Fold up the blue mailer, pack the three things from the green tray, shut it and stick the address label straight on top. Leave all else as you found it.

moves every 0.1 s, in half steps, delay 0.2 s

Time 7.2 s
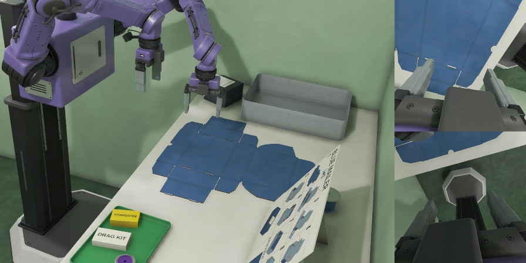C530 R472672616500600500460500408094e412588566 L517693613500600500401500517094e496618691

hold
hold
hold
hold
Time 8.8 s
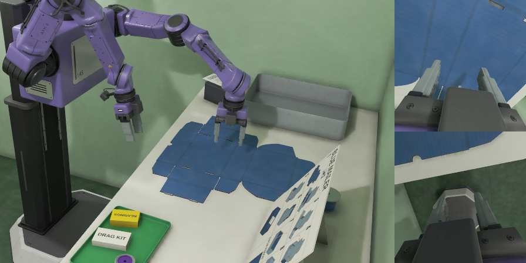C530 R461714602522597492466500406050e417587579 L539711598499600500401499516070e494641667

hold
hold
L497522498
L496546495
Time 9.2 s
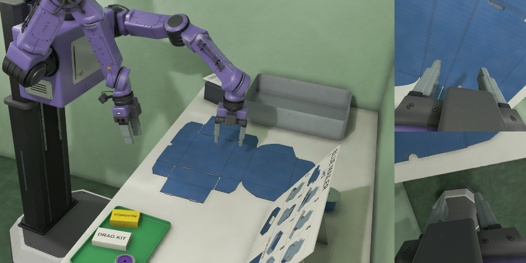C530 R461715602523597492466500406050e418587582 L539711598500600500401500516070e494641667

L494566491
L496568489500502500500
L496556492
L497542498
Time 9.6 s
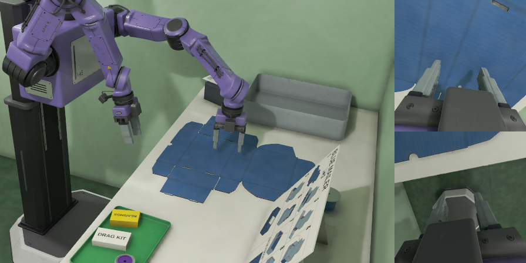C530 R461715602523597492466500406050e418587582 L539720597500600500401500516070e493646665

L498528499
L500520500
hold
L500512500
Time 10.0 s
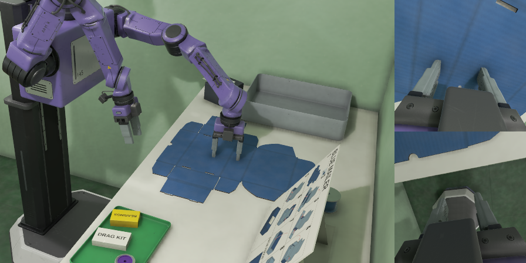C530 R461715602523597492466500406050e418587582 L538725597500600500401500517070e492649664

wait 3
L496510499
L474510495
L447510491e515478521
L424512486500500500500
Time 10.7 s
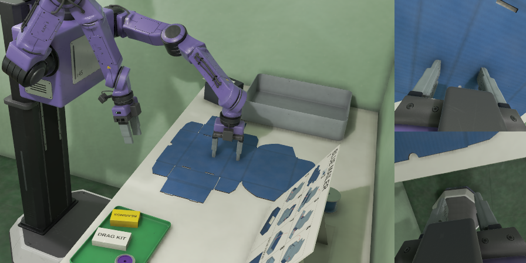C530 R461715602523597492466500406050e418587582 L538725597500600500401500517070e493649664

L412510485
L410512483
L413512483
L437512488
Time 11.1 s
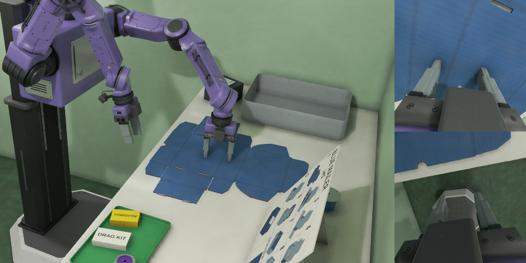C530 R461715602523597492466500406050e418587582 L528725595500600500401500517069e494643667

L460512493
hold
hold
hold
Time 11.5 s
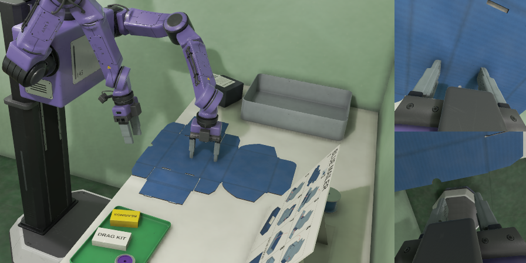C530 R461715602523597492466500406050e418587582 L519725593500600500401500517069e494640668

hold
R508530493498498496500e522510541 L496514499
R511560488496498492500e546526569 L496516499
R514586485496498489500e579552541 L496520499
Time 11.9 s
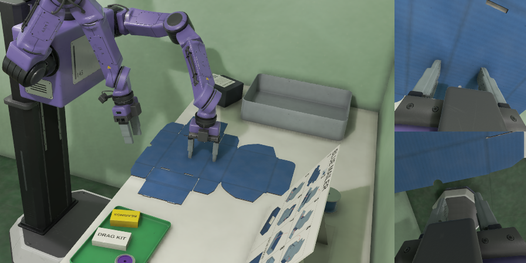C530 R461715602523597492466500406050e419587583 L519725593500600500401500517070e494640668

R518596486497498488500e597580477 L496524499
R527590487497498483500e596596424 L497526498
R535574486497498480500e579594417
R537536487496500482500
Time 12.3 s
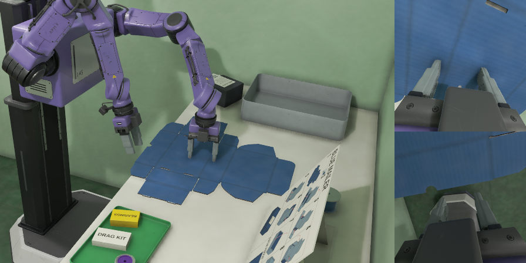C530 R462726600527596489467499406050e428593588 L518725593500600499401500517070e494640667

R527490490497500488500
R520454493
R515434494
R523432489
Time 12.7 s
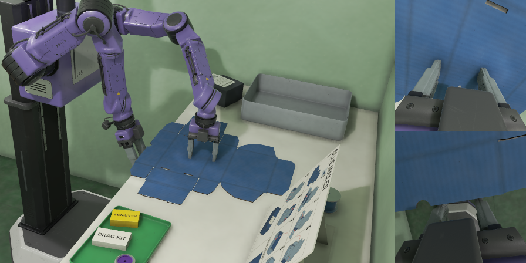C530 R467733598537592487468500405050e436602578 L518725593500600500401500517070e494640667

R535434486e440440538
R546440485e445450544
R557446480e457464531
R565458479500500500500e475482507
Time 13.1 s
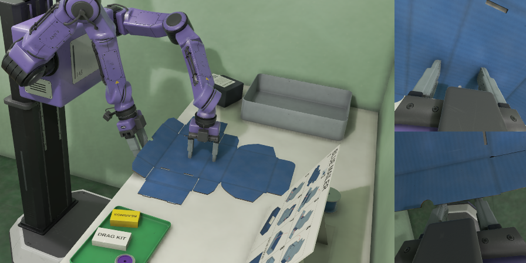C530 R470722597537592487468500405050e427592583 L518725593500600500401500517070e494640667

R572468476502500501500
R575484476504500505500
R578500476504500511500
R573518475505500516500
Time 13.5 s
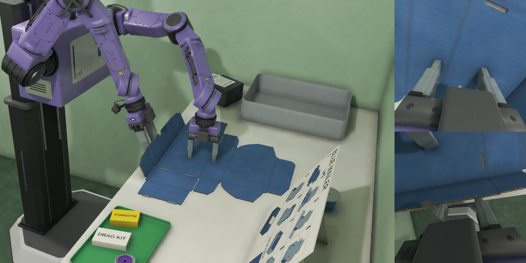C530 R479715594536592487468500405050e424591582 L518725593500600500401500517070e494640667

R568534476507500520500
R550538480506500519500
R532530487
hold
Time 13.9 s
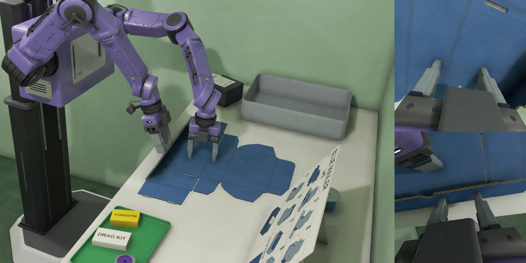C530 R489717591528595490468500405050e430600568 L518725593500600500401500517070e494640667

hold
hold
R513512492
hold
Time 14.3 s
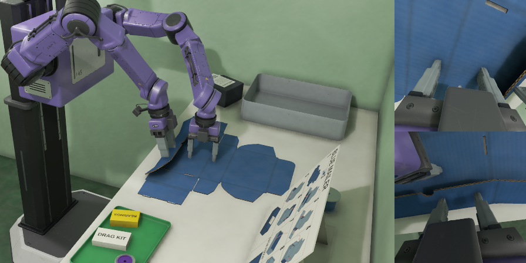C530 R491718590525597491468500405050e431602567 L518725593500600500401500517069e494640667

hold
hold
hold
hold
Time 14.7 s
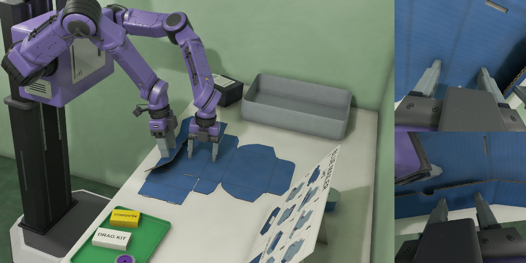C530 R491719590525597491468500405050e432602567 L518725593500600500401500517069e494640667

R482484494497476508500
R452462494495450514500e453490433
R428458489496426515500e433494403
R417470481500416513500e423508388
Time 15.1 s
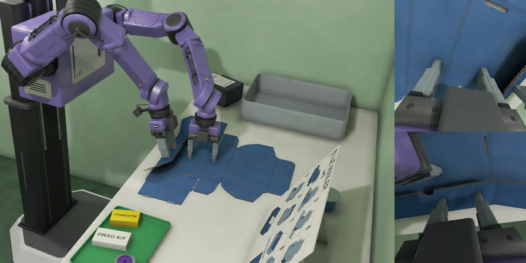C530 R490718590523597492473498404050e429601563 L518725593500600500401500517069e494640667

R420490470503412510500e421528384
R425504464504410508500e420544383
R432514457505410504500e417560387
R439522452508410503500e415572393
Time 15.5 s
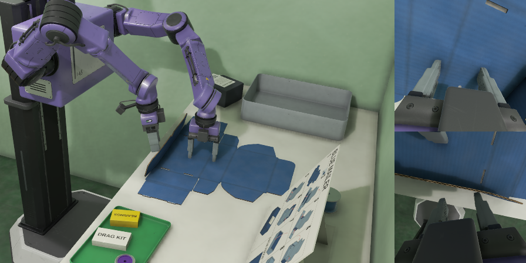C530 R477712588519598501518497402050e416604545 L518725593500600500401500517069e494640667

R445526447509410502500e414580404
R450528446507410500500e418582419
R460532446507410498500e426580435
R478534446506414495500e442576450
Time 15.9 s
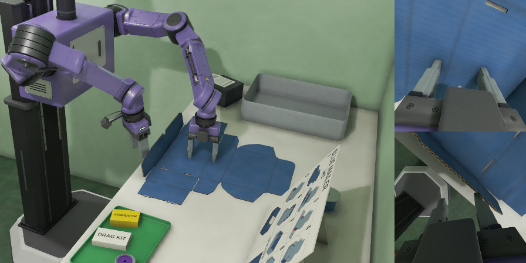C530 R466715580514598513564501423050e402616529 L518725593500600500401500517070e494640667

R511532448505428494500
R542532449502448497500
R571530455500470500500 L498526499
R585518473
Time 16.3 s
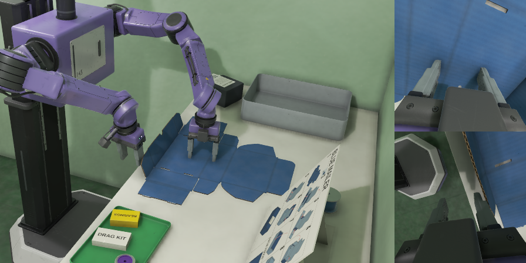C530 R462718574511597521590500456049e394625523 L518725593500600499401500516070e494640667

R578506508
R564502538
R551502562e566492532
R540502577
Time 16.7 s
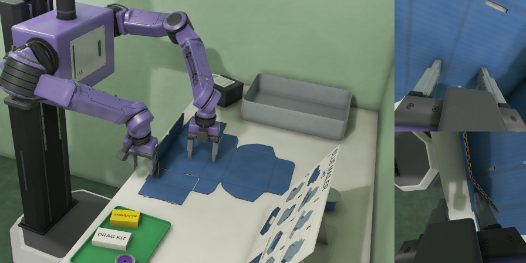C530 R474722569508597522595500468050e407627526 L518725593500600500401500516069e494640667

R533504584
R531502585
R531504585
R530506584e559498544
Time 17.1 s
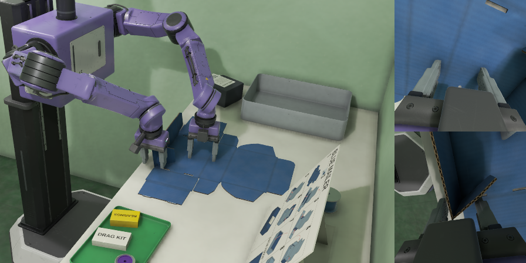C530 R480722580508597522595500468050e415625530 L518725593500600500401500516069e494640667

R530508584
R529508579500500500500 L498522499
R519510549489500504500 L499510502
R510512517480500507500 L500496503
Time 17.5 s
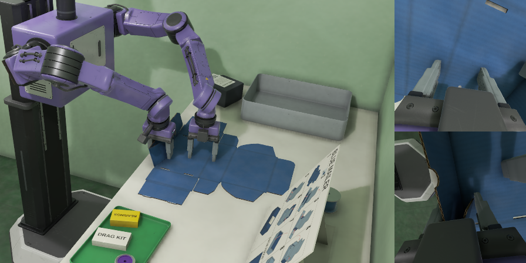C530 R486722595508597522595500468050e427624540 L518725593500600500401500516069e494640667

R502510497478500506500 L501482506
L501468508
L502468507
hold
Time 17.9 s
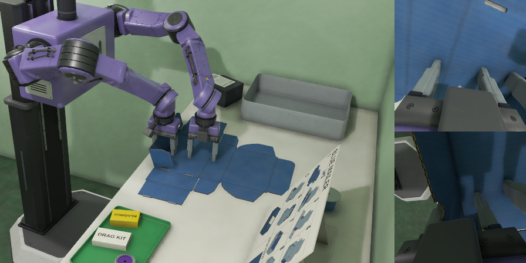C530 R487724599505599514595500468050e432622546 L518724594500600500401500517070e494639668

hold
hold
L500500500
hold
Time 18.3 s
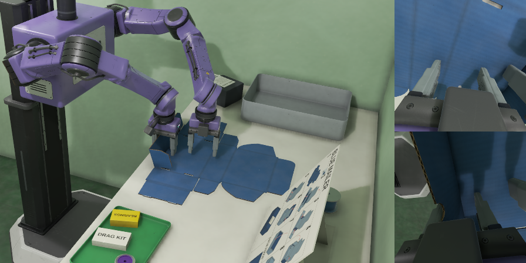C530 R487724599504599511595500468050e433621548 L518720594500600500401500517070e494636669

R500500500500500500460 L498500499500500500460
R500500500500500500460 L500500500500500500460
R500500500500500500460 L500500500500500500460
R500502500500500500482 L500500500500500500466
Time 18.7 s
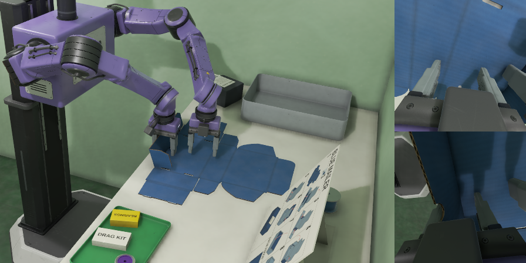C530 R487724599504599511595500468033e433621548 L518720594500600500401500517049e494636669

hold
hold
hold
hold
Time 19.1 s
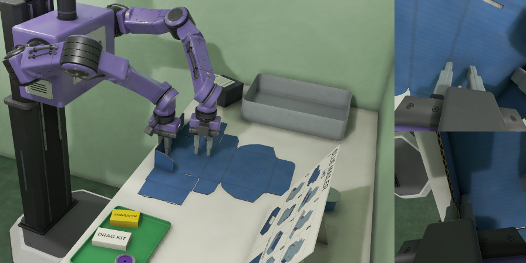C530 R487724599505599511595499468007e433621548 L518720594500600500401500517000e494636669

L499494524499486502500e511490528
R500504500 L499482569495464504500
R500506500 L498468610491442506500
L494460635488430509500
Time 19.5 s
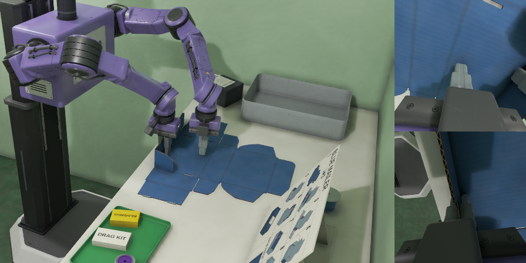C530 R487724599505599511595499468007e433621548 L518720596500600500401500514000e496634673

L484458643486424512500e506422656
L474458643485420514500e493432661
L459460639485420516500e477440662
L441464633484420518500e461448660
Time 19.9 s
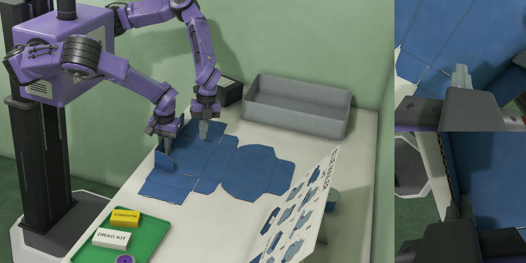C530 R487724599505599511595499468007e433621548 L518714617497600492403496476000e498621697

L418472621486420519500e451456648
L397484605489422522500
L393510580492424524500
L405542554495426524500
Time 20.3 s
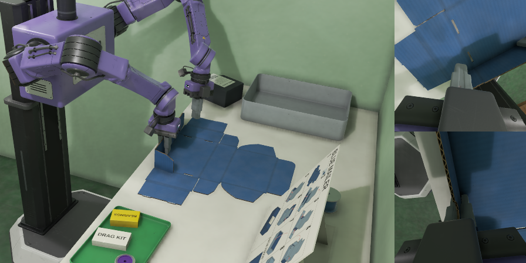C530 R487724599505599511595499468007e433621547 L509708638495598481424484438000e492613722

L441566526500432520500
L486578499503444517500e519504457
L525568479502462511500e532522447
L554546468e536534455
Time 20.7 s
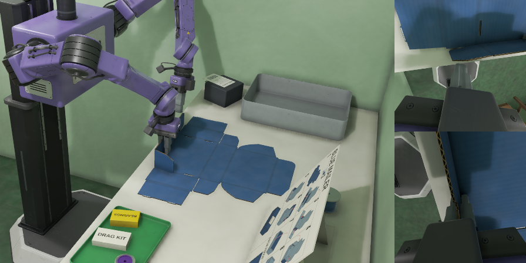C530 R487724599505599511595499468007e433621548 L495714647492597476457475414000e489610724

L567524457e533534459
L566510447500498500500e529532457
L556506434e525528449
L537502423e520522435
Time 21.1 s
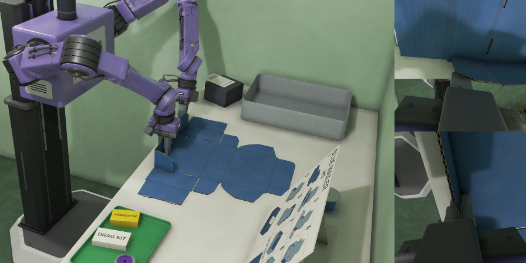C530 R487724599505599511595499468007e433621548 L503721641492597475469474409000e494615717

L516500415e515514429
L495500412
L479500415
L466500418
